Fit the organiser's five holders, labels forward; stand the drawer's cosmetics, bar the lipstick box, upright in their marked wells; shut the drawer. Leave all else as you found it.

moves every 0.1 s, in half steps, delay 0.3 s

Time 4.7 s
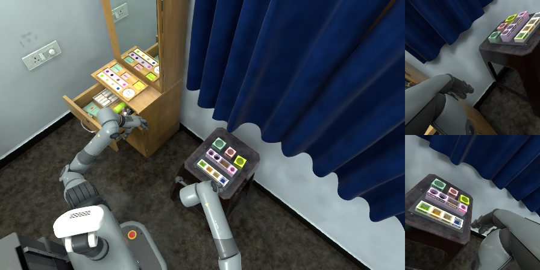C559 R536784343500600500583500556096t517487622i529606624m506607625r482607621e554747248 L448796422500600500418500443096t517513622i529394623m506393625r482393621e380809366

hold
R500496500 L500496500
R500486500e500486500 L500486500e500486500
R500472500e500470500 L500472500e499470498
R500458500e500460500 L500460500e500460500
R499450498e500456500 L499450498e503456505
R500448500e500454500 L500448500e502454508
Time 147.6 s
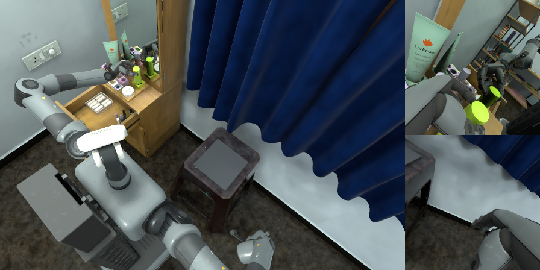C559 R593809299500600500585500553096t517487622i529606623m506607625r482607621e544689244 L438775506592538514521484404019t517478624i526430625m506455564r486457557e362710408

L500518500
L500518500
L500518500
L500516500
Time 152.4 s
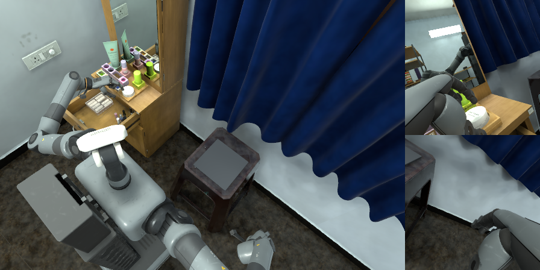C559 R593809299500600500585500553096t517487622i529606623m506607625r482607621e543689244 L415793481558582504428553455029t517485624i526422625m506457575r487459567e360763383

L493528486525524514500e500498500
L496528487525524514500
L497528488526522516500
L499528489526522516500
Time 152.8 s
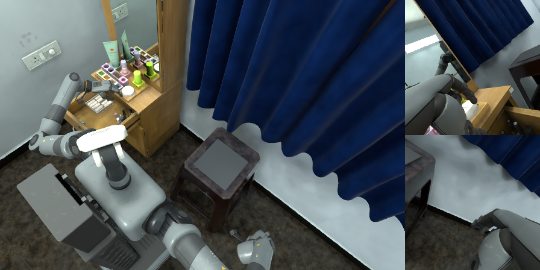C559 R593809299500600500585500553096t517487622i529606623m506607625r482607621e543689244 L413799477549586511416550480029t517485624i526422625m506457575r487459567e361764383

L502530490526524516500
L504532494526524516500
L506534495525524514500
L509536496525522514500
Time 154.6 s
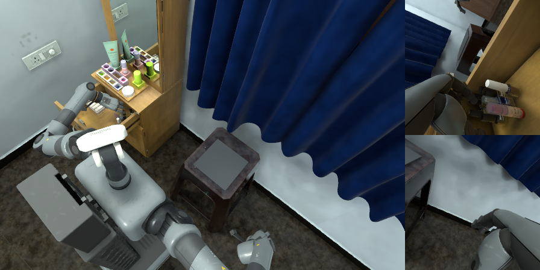C559 R593809299500600500585500553096t517487622i529606623m506607625r482607621e544689244 L415821474533586539411515542026t517483624i526425625m506457575r487459567e364767384

Lt500497500
hold
Li500503499
L504504500t500493499i499508498m500500499r500500498
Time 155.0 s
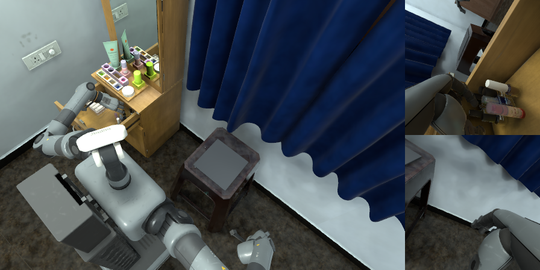C559 R593809299500600500585500553096t517487622i529606623m506607625r482607621e544689244 L415821474533586539411515542019t517479623i526431625m506457575r487459567e364767384

L509514500t500498500i500500499m500500501r500501500
L514522502501502497500t500496499i500504499m500499500r500500499
L514528506t500501501i501496501m500500501r500500501
L512528507
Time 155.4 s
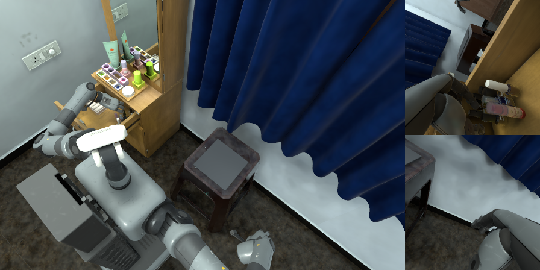C559 R593809299500600500585500553096t517487622i529606623m506607625r482607621e544689244 L416822474533586539411515542011t517474623i525437624m506457574r487459566e364768384

L509522509
L506516508
hold
hold
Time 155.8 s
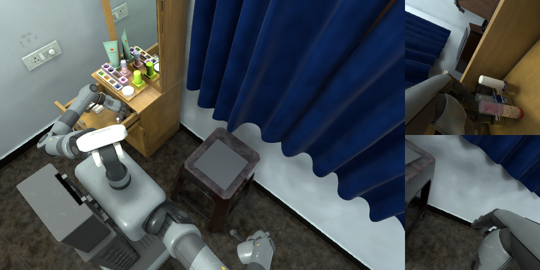C559 R593809299500600500585500553096t517487622i529606623m506607625r482607621e544689244 L419827476534585539411516543012t517474623i525435624m506456575r487460567e366770386

hold
Lt500494500i500504500
hold
Lt500494500i500505500
Lt500495500i500505500
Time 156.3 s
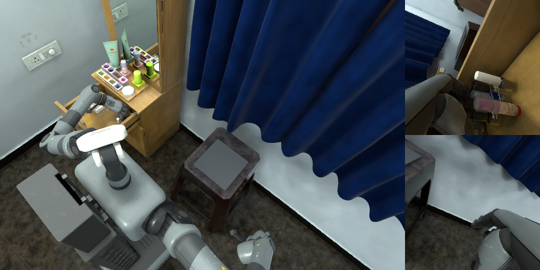C559 R593809299500600500585500553096t517487622i529606623m506607625r482607621e544689244 L419829477534585539411516543012t517474624i525434625m506456575r487460567e368771387

Lt500495500i500505500
Lt500495500i500505500
Lt500498499i500502499
Lt501494498i500505498m500500498r500500498
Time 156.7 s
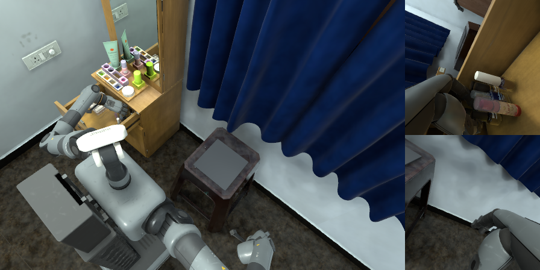C559 R593809299500600500585500553096t517487622i529606623m506607625r482607621e544689244 L419829477534585539411516543003t517467624i525440625m506456575r487460567e368771387

Lt501493497i499506497m500500497r500500497
Lt501495498i500505498
Lt501495499m500500497r500500497
Lt502496499i500504499m500500497r500500497
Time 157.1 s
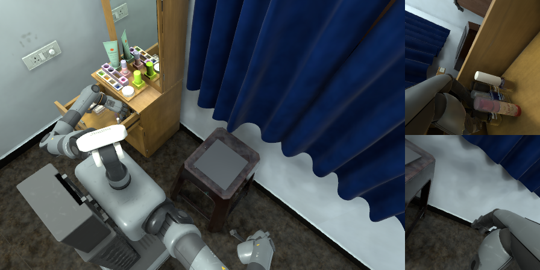C559 R593809299500600500585500553096t517487622i529606623m506607625r482607621e544689244 L419829477534585539411516543001t516466624i525441625m506456574r487460566e368771387

L497496499m500500497
L487486500m500500497r500499498
L475472499t501496499
L467462501
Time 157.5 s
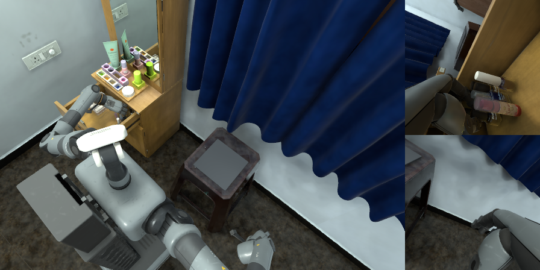C559 R593809299500600500585500553096t517487622i529606623m506607625r482607621e544689243 L419829477534585539411516543000t516466623i525441624m506456571r487459563e368771387

L460454504
L451442509
L447430515500498500500
L448422521497492499500e478466506
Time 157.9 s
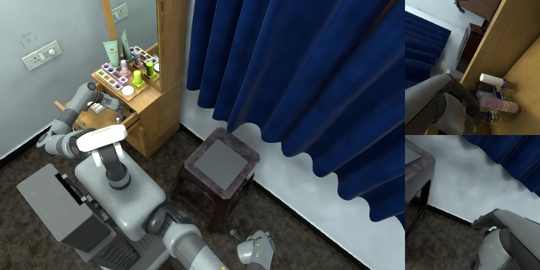C559 R593809299500600500585500553096t517487622i529606623m506607625r482607621e544689243 L415824477534585539411516543001t517466623i525441625m506456568r487459561e365769386

L452418528497486499500e479466508
L460418535499482498500e485470510
L468418543499478498500t501494499i500506499
L476418552497476499500i500506498m500499499r500500499
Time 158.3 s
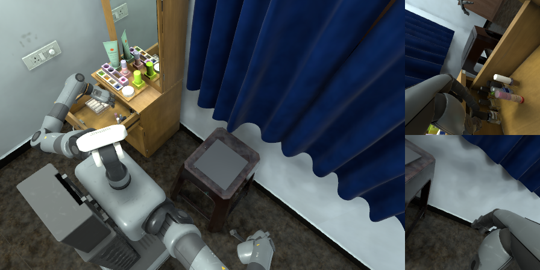C559 R593809299500600500585500553096t517487622i529606623m506607625r482607621e544689244 L404809480533586540410516541001t517466623i525441625m506456568r487459561e361763387

L487422560497474499500t501493498i499507498m500499498r500500498
L496428569499472498500t501492497i499508497r500499498
L501438575499472498500m500500497r500499498
L507450583499472498500t502492498r500499498e513466554
